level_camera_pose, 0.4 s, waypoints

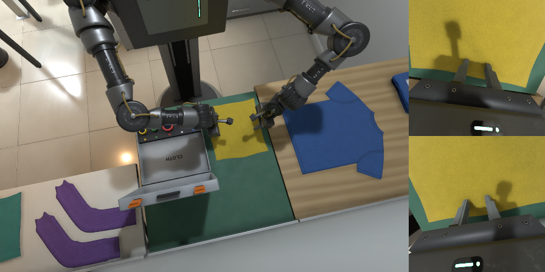R 50 1013 341, 26 97 5, 18 0 -98, 36. L 237 1012 373, -25 97 -5, -18 0 98, 36. Base. Camera 1008, -1 96 29, 100 1 0
R513753335526597505518500402036 L559753343475597495482500598036 B500500500

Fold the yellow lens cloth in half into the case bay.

R512754335526597505518500402024 L559754343474596496482499598028
